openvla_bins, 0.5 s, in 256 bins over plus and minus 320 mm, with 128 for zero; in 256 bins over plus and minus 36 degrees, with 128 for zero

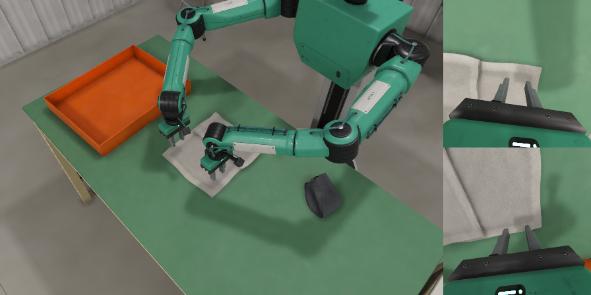R -172 -29 1387, 0 60 80, -71 57 -42, 35. L -15 93 1294, 1 61 79, -71 56 -42, 35. Base. Camera 1145, 0 -61 -79

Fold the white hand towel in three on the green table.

116 138 121 128 126 127 82 114 138 122 129 127 127 81 128 128 128
